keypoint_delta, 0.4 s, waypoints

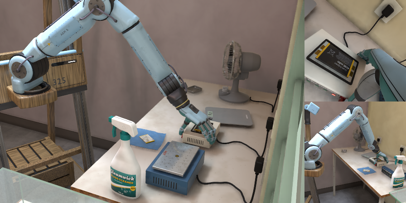R 194 658 1161, 5 100 -2, 92 -5 -40, 96, tips 16 -19 119, 21 113 121, 4 110 123, -13 109 120, -28 104 102. Camera 692, 1 40 91, 100 -3 0

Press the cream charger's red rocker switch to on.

R501498500496499500497502501t499521505i499479507m500487503r500494502l500497502
